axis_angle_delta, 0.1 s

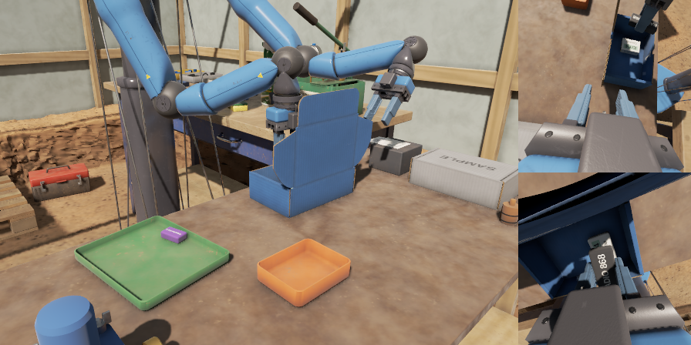R 506 -16 122, 2 1 -100, -31 -95 -1, 34. L 622 222 193, -7 -66 -75, -99 13 -2, 44. Base. Camera 1081 -767 440, -62 70 -36, 75 66 0

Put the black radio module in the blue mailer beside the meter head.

right position: 2.0 5.1 0.1; rotation: -0.03 0.13 0.99 8.6; gripper: 3.2
left position: 0.0 0.0 0.0
base: 0.0 0.0 0.0
